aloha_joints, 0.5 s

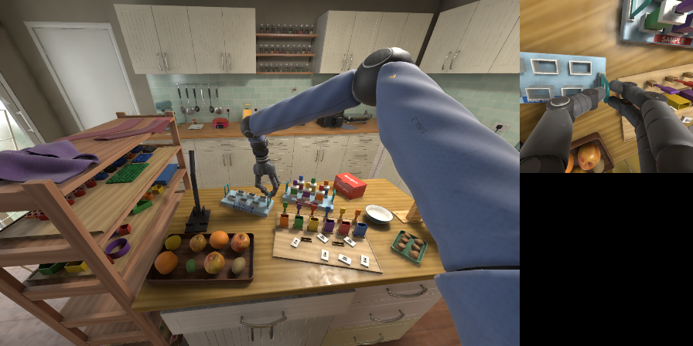R joints 117 13 -130 85 -71 28 -89, 855 -120 117, -6 -17 -98, -45 -88 18, 2, tips 0 -12 176, 15 13 178, -15 13 178. Torso joints 700. Base. Head -5 30. Camera 149 -12 641, 86 -8 -50, -9 -100 0
[2.040, 0.231, -2.264, 1.479, -1.243, 0.485, -1.545, 0.01, 0.000, -0.012, 0.176, 0.015, 0.013, 0.178, -0.015, 0.013, 0.178, 0.700, 0.000, 0.000, 0.000, -0.090, 0.515]

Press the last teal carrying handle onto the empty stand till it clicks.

[2.024, 0.232, -2.265, 1.481, -1.234, 0.469, -1.538, 0.00, 0.000, -0.004, 0.173, 0.015, 0.007, 0.175, -0.015, 0.006, 0.175, 0.700, 0.000, 0.000, 0.000, -0.088, 0.515]
